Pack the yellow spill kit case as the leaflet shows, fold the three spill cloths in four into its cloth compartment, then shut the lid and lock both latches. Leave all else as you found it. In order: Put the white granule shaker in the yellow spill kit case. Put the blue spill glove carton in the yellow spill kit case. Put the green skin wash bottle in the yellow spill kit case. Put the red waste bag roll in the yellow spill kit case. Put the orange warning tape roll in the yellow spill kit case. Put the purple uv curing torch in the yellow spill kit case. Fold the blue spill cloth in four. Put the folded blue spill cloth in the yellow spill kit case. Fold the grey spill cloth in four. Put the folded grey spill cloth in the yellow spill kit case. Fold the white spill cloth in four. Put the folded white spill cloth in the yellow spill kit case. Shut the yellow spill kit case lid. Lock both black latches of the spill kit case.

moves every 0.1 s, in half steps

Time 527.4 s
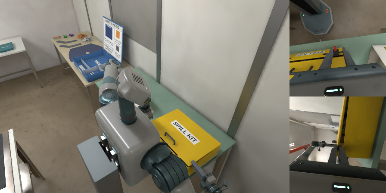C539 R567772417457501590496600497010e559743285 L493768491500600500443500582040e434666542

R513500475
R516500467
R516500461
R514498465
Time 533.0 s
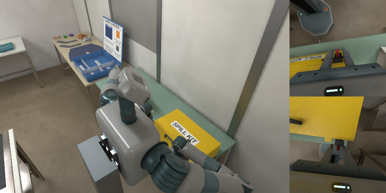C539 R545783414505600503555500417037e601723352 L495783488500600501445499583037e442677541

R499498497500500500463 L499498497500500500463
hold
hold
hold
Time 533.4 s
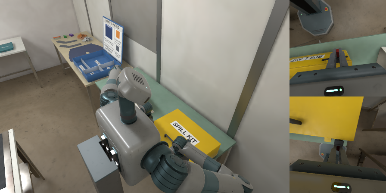C539 R545783413505600503555500417011e601723352 L495783488500600500445500583011e442677541

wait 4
R497498501 L499498496
R494498504 L503498492
R490498511 L507498486
R485498518 L512498479
R483498524 L516498472
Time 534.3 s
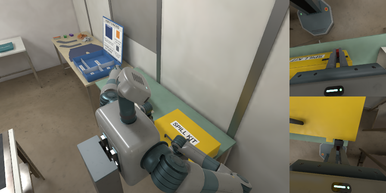C539 R544783415505600503555500417011e601724354 L495783488500600501444499583011e443677541

R483498524 L518498466
R483498524 L521498463
R483498524 L521498463
R483498524 L519498464
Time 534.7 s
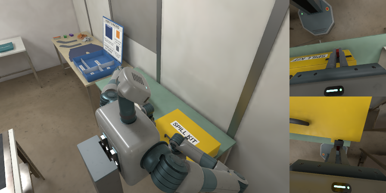C539 R541783419505600503555500417011e599725358 L498783484500600501444499583012e448679541

R484498522 L517498468
R485498518 L514498471
R488498515 L513498475
R492498512 L512498479
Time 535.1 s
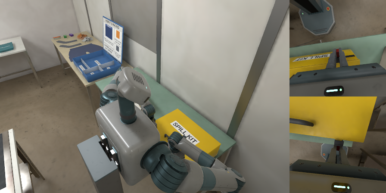C539 R540783421505600503555499417011e598726361 L499783481500600501444499583012e452681541

R493498508 L508498482
hold
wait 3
L505498487
R494498504 L507498486
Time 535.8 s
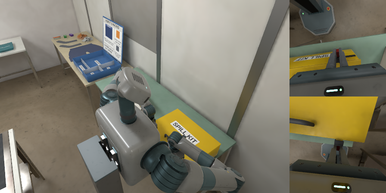C539 R539783422505600503555500417011e597726362 L500783481500600501444499583011e453681541

R494498506 L508498484
R493498508
hold
L505498487
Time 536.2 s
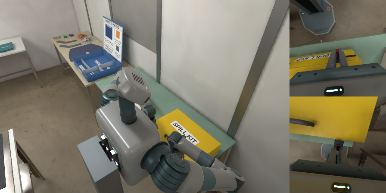C539 R539783422505600503555499417012e597726362 L500783480500600501444499583012e453682541

hold
hold
L505498487
L505498485
L507498486
L507498486
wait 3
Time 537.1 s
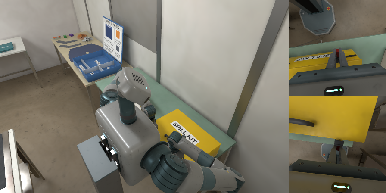C539 R539783422505600502555499417012e597726362 L500783480500600501444499583012e454682541

R493498508502500501537 L505498485498502499537
hold
hold
hold
